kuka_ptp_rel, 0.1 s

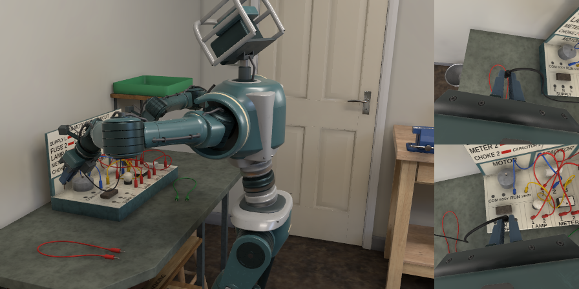R joints 82 28 -86 118 50 -90 84, 474 -53 224, 57 3 -82, 6 -100 0, 11. L joints 113 72 -120 126 56 -53 58, 490 282 236, 65 -9 -76, -14 -99 0, 11. Torso joints 461. Base. Camera -325 1356 701, 30 -92 -27, -95 -31 1

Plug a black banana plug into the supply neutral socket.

R: PTP_REL {A1 -0.69, A2 -2.03, A3 -0.54, A4 -2.33, A5 -0.99, A6 -0.44, A7 1.51}
R: GRIP(0.2)
L: PTP_REL {A1 -0.79, A2 -4.76, A3 0.57, A4 -3.01, A5 0.37, A6 0.31, A7 1.96}
L: GRIP(0.5)
